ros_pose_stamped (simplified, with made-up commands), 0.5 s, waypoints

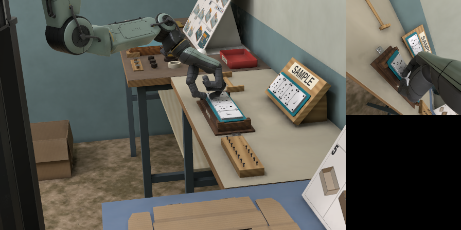R 457 251 42, 10 -42 -90, 97 24 0, 0, tips 22 43 129, 24 69 130, 8 52 90, -14 48 79. Base. Camera 528 -1388 619, -10 93 -36, 99 9 -4
pose: {position: {x: 0.4571, y: 0.2505, z: 0.0419}, orientation: {x: 0.603, y: 0.766, z: -0.137, w: 0.175}}
gripper: {position: 0.0000}
thumb: {thumb_x: 0.0222, thumb_y: 0.0435, thumb_z: 0.1288}
index: {index_x: 0.0244, index_y: 0.0689, index_z: 0.1304}
middle: {middle_x: 0.0083, middle_y: 0.0520, middle_z: 0.0895}
ring: {ring_x: -0.0136, ring_y: 0.0482, ring_z: 0.0794}
base: {forward: 0.0000, left: 0.0000, turn_left: 0.000}

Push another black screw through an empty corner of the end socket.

pose: {position: {x: 0.4681, y: 0.2176, z: 0.0533}, orientation: {x: 0.602, y: 0.767, z: -0.138, w: 0.175}}
thumb: {thumb_x: 0.0223, thumb_y: 0.0436, thumb_z: 0.1288}
index: {index_x: 0.0239, index_y: 0.0690, index_z: 0.1311}
middle: {middle_x: 0.0082, middle_y: 0.0520, middle_z: 0.0897}
ring: {ring_x: -0.0136, ring_y: 0.0482, ring_z: 0.0789}
base: {forward: 0.0001, left: 0.0000, turn_left: 0.000}
